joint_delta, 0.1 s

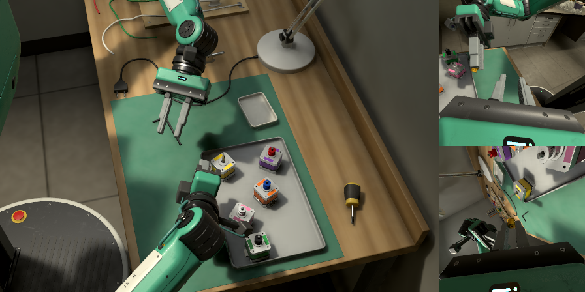R joints 37 39 -48 108 -78 55 52, 520 -32 119, -3 92 -40, -25 -39 -88, 15. L joints 69 51 -85 116 128 -44 -64, 448 44 151, -23 -86 -46, -97 24 3, 25. Torso joints 622. Base. Camera 568 -699 1087, -1 60 -80, 100 4 1

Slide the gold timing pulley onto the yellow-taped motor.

R381503565569582443325495 L481481521477527458441500 B500500500
